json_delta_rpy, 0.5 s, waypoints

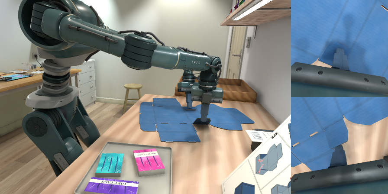R 580 -173 57, 1 4 -100, 97 -25 0, 0. L 586 75 23, 2 -34 -94, -97 -25 7, 0. Base. Camera 333 -884 345, 3 96 -28, 100 -2 2

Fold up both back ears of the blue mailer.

{"right": {"position": {"x": 1.6, "y": 80.0, "z": 10.0}, "rotation": {"roll": 15.4, "pitch": 0.4, "yaw": 0.2}}, "left": {"position": {"x": -4.2, "y": -4.6, "z": -12.8}, "rotation": {"roll": -0.3, "pitch": 0.8, "yaw": -0.4}}, "base": {"forward": 0.5, "left": -0.6, "turn_left": 0.0}}
